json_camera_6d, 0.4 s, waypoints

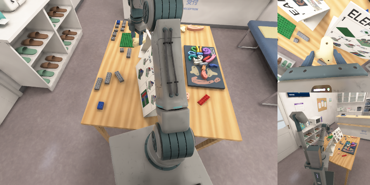R -11 -326 840, 0 53 85, 61 67 -42, 64. Base. Head -16 58. Camera 788, 0 -53 -85
{"arm": {"position": [-0.011, -0.326, 0.840], "rotation": [0.791, -0.518, 0.326, 0.612, 0.670, -0.420], "gripper": 0.064}, "base": [0.000, 0.000, 0.000], "head": [-0.279, 1.013]}

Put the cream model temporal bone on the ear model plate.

{"arm": {"position": [0.104, -0.360, 0.760], "rotation": [0.561, -0.698, 0.445, 0.828, 0.474, -0.299], "gripper": 0.054}, "base": [0.000, 0.000, 0.000], "head": [-0.279, 1.013]}
